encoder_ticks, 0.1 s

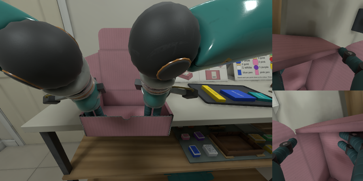R joints 84 36 -85 119 -149 99 117, 477 -60 886, 69 -14 -71, -68 21 -71, 85, tips 0 -52 145, 12 51 146, -12 50 147. L joints 93 49 -100 125 -150 85 127, 481 128 874, 70 10 -70, 67 24 70, 86, tips 0 52 146, 12 -53 146, -12 -50 147. Torso joints 469. Base. Head 0 25. Camera 198 1 1052, 91 0 -42, 0 -100 0
3005,2460,1084,3397,350,3175,3376,85,0,-52,145,12,51,146,-12,50,147,3102,2601,906,3473,339,3015,3499,86,0,52,146,12,-53,146,-12,-50,147,469,0,0,2048,2047,2331

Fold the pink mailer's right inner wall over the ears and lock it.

3006,2467,1066,3396,336,3178,3364,83,0,-52,145,12,46,147,-12,51,147,3095,2600,894,3469,326,3014,3497,98,0,52,146,12,-75,143,-12,-50,147,468,0,0,2048,2047,2331
